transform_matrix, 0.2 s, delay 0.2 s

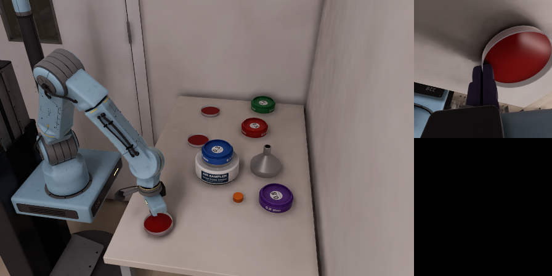R 428 -146 32, 0 0 -100, 59 -80 0, 1. Base. Camera 736 -932 890, -14 81 -58, 99 17 0
matrix: 0.804 0.595 -0.001 0.428 0.595 -0.804 0.004 -0.146 0.002 -0.004 -1.000 0.032; gripper: 0.001
base: 0.000 0.000 0.000

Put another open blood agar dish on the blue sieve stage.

matrix: 0.602 0.799 -0.004 0.454 0.799 -0.602 0.011 -0.094 0.007 -0.010 -1.000 0.072; gripper: 0.000
